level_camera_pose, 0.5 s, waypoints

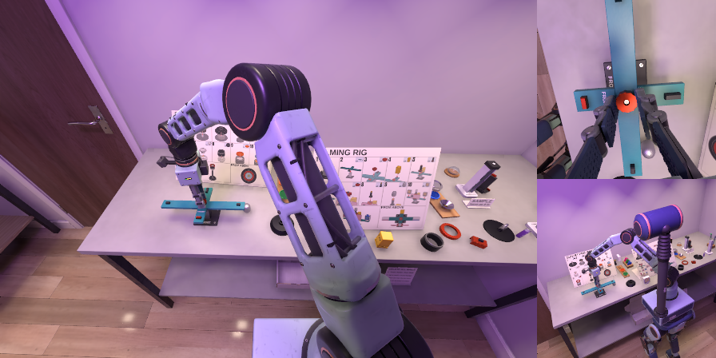R -236 585 470, 0 100 0, -16 0 99, 27. Base. Head 0 46. Camera 694, 0 72 70, 100 0 0
R441646367500600500484500599027 B500500500 E500500

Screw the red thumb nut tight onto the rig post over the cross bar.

R441646367501600500579499562000
